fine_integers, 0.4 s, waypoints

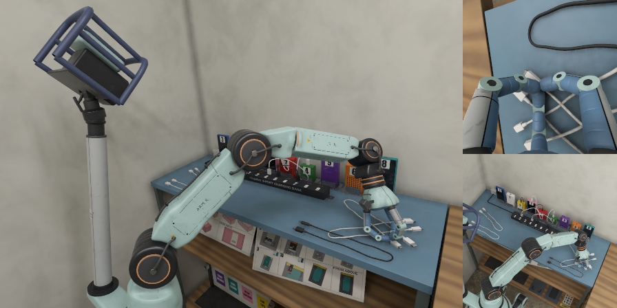R 416 -464 4, -31 -42 -85, 49 70 -52, 2, tips 0 -8 131, 9 3 133, -9 3 132. Base. Camera -294 -567 527, 69 64 -34, 65 -75 -11
41648,-46428,430,-8598,-27343,7685,202,0,-794,13085,908,339,13288,-893,293,13245,0,0,0

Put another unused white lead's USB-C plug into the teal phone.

41597,-46522,2561,-8579,-27294,7718,0,0,-649,13039,333,180,12938,-320,144,12913,3,-1,0
